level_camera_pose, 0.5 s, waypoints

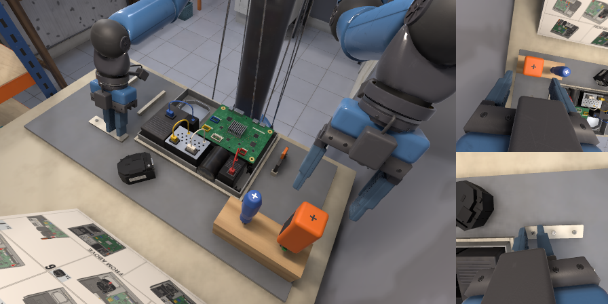R -249 514 410, -13 94 -31, -92 0 39, 21. L 168 298 143, -21 91 -35, -86 0 52, 72. Camera 564, 7 82 56, 100 -9 0
R438629353487594469408500539021 L542574286479591465414500552072

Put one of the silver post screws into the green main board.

R437632352
